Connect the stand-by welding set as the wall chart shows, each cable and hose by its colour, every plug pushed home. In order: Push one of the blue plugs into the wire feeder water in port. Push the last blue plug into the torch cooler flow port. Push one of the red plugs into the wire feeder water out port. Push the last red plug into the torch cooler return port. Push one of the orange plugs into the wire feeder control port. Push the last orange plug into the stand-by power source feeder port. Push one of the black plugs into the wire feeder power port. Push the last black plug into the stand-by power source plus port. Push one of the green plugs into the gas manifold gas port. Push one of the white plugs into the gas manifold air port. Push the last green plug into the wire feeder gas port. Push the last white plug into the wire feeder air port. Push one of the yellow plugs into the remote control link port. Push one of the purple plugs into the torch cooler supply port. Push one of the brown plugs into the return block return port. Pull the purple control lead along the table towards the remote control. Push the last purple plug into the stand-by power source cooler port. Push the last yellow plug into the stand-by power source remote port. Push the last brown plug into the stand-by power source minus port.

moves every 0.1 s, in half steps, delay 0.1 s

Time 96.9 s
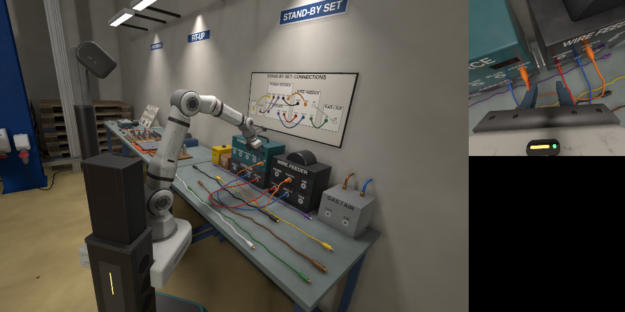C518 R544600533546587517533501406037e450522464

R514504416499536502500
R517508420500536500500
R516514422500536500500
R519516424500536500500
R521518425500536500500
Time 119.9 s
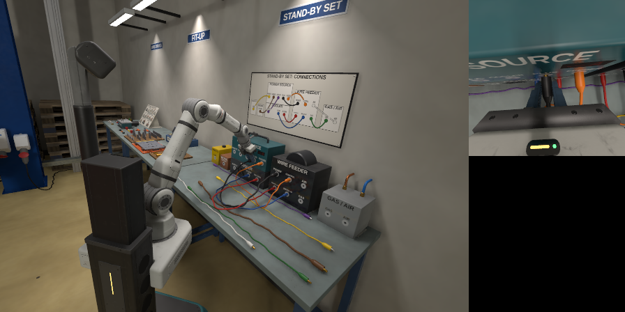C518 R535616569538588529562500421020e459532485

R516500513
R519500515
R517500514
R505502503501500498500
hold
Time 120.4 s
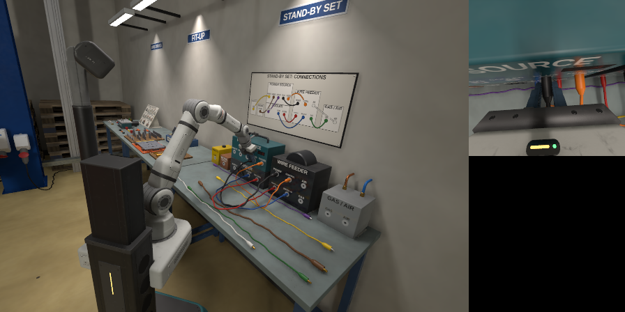C518 R535616570537588529562500421020e459532485

hold
hold
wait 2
R502500501500500500500
hold
hold
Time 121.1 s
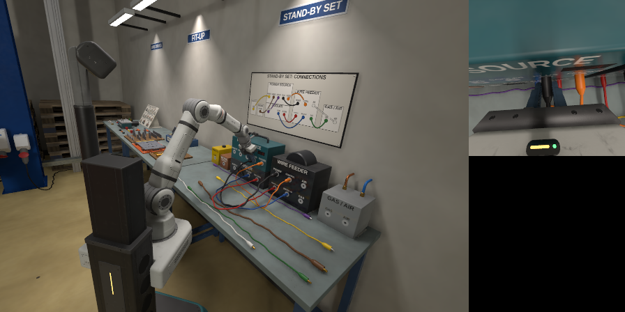C518 R535616570538588530562500421020e459532484

hold
R500500500
hold
hold
hold
R500500500500500500514
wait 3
R500498500
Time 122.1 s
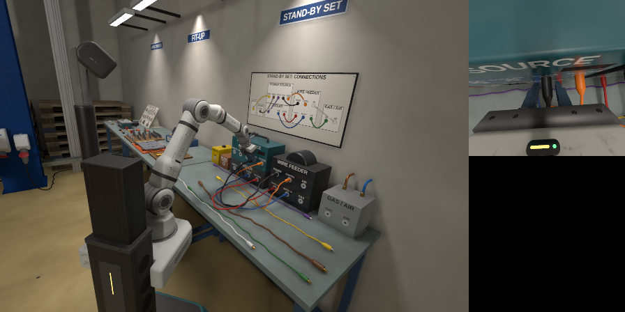C518 R535616570538588530562500421034e459531484

R497488498501500498500
R493474493
R490470489
R491474485500502500497
R498486470500506500500
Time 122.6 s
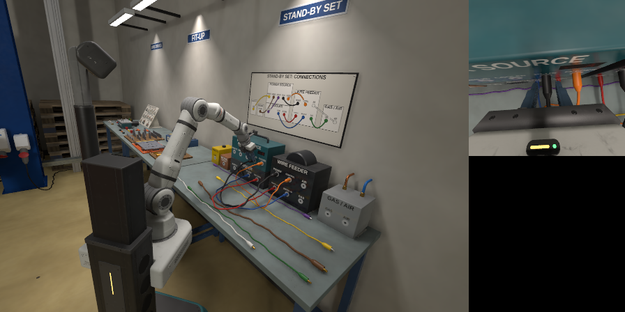C518 R534611568539587530562500421034e456529481

R505492448500510500500
R512496424500514500500
R515498404500518500500
R518502397500522500500
R519504395500522500500
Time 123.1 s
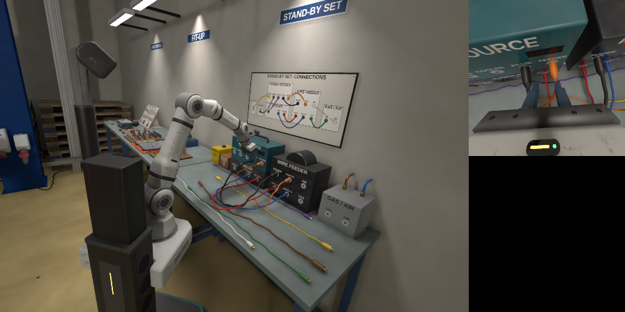C518 R536610550542587525551500414031e452524470

R519504395499522502500
R519504395497524501500
R520506396498526499500
R520508396500526500500
R519508395500526500500
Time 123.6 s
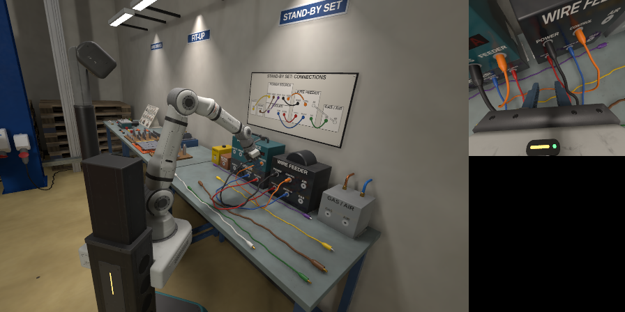C518 R542611521546587515531500405031e448520459

R519506395500526500500
R520508396499528502500
R520508396499528502500
R520510396498528499500
R520510396498528499500
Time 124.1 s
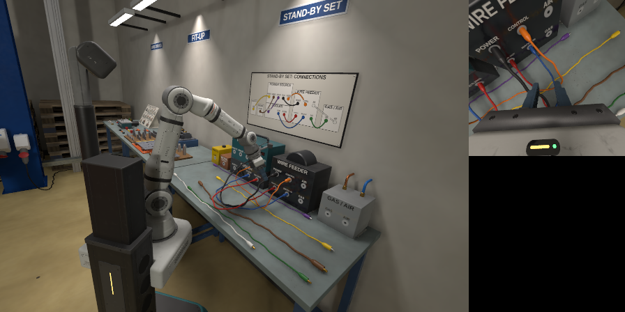C518 R547614493548588504506501400031e445519453

R520510396500528500500
R520512396499528502500
R519512398499528502500
R521514399500528500500
R522516397498528499500
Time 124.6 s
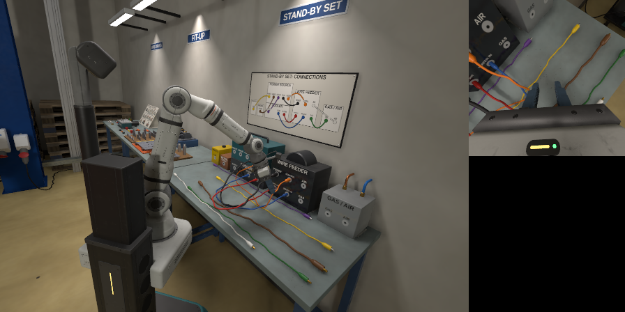C518 R552617465547588492481501402031e447519448

R520518396498528499500
R521522399500528500500
R521526399500526500500
R523528400498526499500
R521530402497526501500
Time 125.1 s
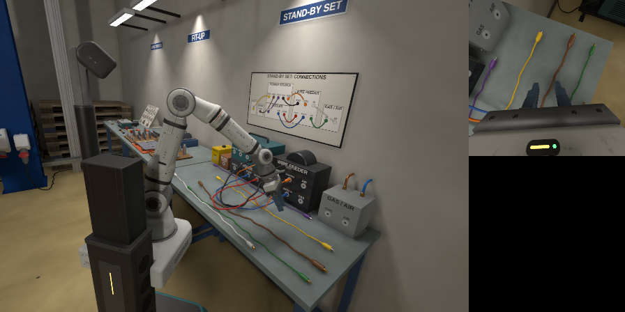C518 R558623437544588481457502410031e456521444

R521530402499526502500
R521526399500526500500
R521524399500524500500
R521524399498524499500
R523530400498524499500
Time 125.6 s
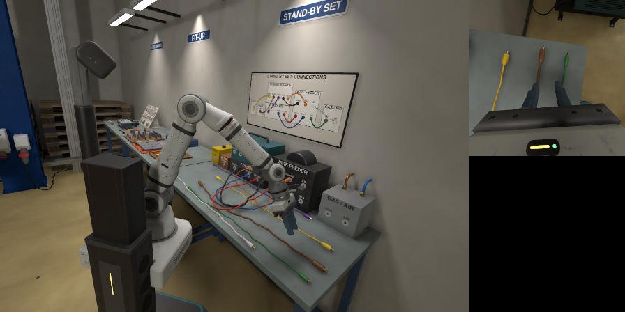C518 R563630410537588471437501423031e468526437

R523532403500522500500
R521536413500518500500
R519538427498516499500
R514534449498512499500
R509528468500508500500
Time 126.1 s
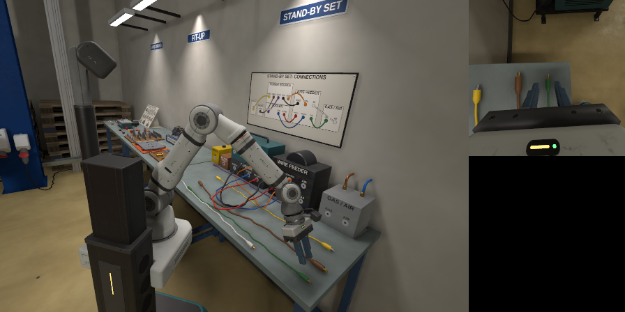C518 R569640387531588465424501435031e479533428

R505516484
R503504495498502499500
hold
hold
R499510509
